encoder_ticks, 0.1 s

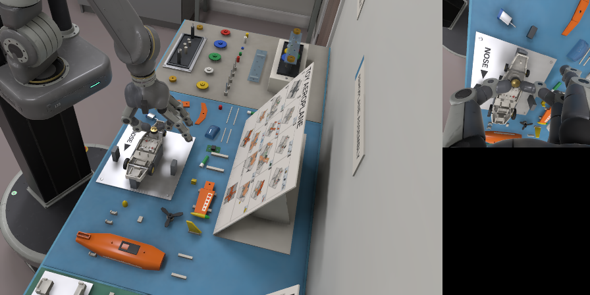R joints -22 3 -4 140 -5 37 -39, 391 116 72, 6 6 -100, 73 68 9, 14, tips 0 -21 158, 30 95 176, 0 17 160, -30 95 176. Torso joints 654. Base. Camera 1006 -387 887, -40 53 -75, 75 66 7
1802,2088,2001,3642,1990,2470,1609,14,0,-21,158,30,95,176,0,17,160,-30,95,176,654,0,0,2048

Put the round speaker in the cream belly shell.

1804,2087,2000,3642,1995,2470,1601,0,0,-17,156,30,94,177,0,11,157,-30,95,176,654,0,0,2048
